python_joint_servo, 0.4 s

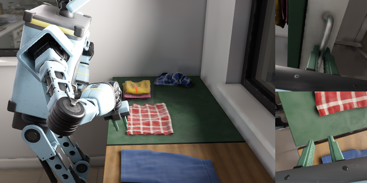R joints 55 68 -67 143 50 -72 -18, 309 -223 881, 23 21 -95, 97 -1 23, 31. L joints 34 65 -116 93 -79 -93 65, 221 439 731, 99 0 -16, -16 0 -99, 12. Torso joints 474. Base. Camera 325 -1400 1533, 4 92 -38, 100 -5 0
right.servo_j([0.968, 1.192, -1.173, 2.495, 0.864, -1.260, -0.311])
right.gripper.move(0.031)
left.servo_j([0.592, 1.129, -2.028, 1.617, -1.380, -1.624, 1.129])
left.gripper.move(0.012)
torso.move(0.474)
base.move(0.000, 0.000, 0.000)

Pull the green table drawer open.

right.servo_j([0.965, 1.196, -1.174, 2.498, 0.862, -1.257, -0.310])
left.servo_j([0.547, 1.127, -2.038, 1.618, -1.399, -1.674, 1.123])
left.gripper.move(0.000)
